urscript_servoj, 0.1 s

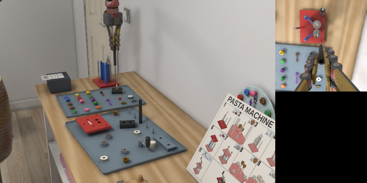R joints -7 48 16 49 0 66 103, 818 101 224, 1 0 -100, 99 -10 1, 12. Torso joints 311. Base. Camera -209 -1566 745, 54 76 -37, 81 -58 -1
servoj([-0.1249, 0.8432, 0.2731, 0.8599, 0.0039, 1.1451, 1.7959])
rq_move(232)
set_torso([0.311])
set_base([0.000, 0.000, 0.0000])

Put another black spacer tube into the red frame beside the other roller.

servoj([-0.1255, 0.8608, 0.2890, 0.8630, 0.0039, 1.1063, 1.7964])
rq_move(238)
set_base([0.000, 0.000, 0.0001])
